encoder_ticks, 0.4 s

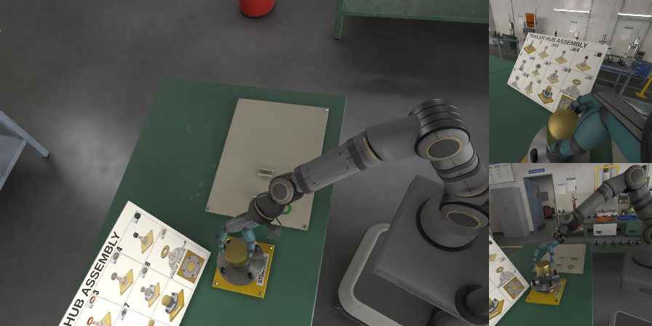R joints -4 23 30 106 50 14 -25, 465 345 130, -18 55 -81, 95 33 2, 52, tips 12 8 104, 20 72 105, 5 72 105. Torso joints 528. Base. Camera 201 484 1059, 35 -33 -88, -84 -52 -14
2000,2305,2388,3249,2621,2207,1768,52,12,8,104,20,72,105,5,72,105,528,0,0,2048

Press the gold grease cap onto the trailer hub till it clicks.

2015,2317,2405,3254,2634,2194,1746,35,17,53,88,19,50,102,4,46,97,529,0,0,2048
